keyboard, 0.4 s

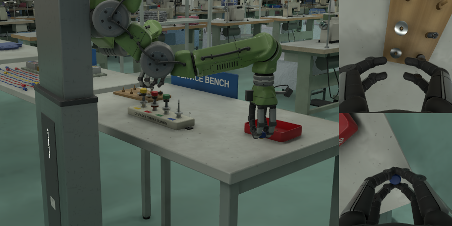R 272 426 1381, 0 100 -1, 22 -1 -98, 0, tips 19 -3 146, 18 3 147, -18 3 146, -18 -3 147. L -77 436 2093, 0 100 0, 58 0 82, 34, tips 18 25 131, 18 -25 131, -18 -25 130, -18 25 130. Base. Camera 1313, 0 25 97, 100 0 0

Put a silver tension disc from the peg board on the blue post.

-
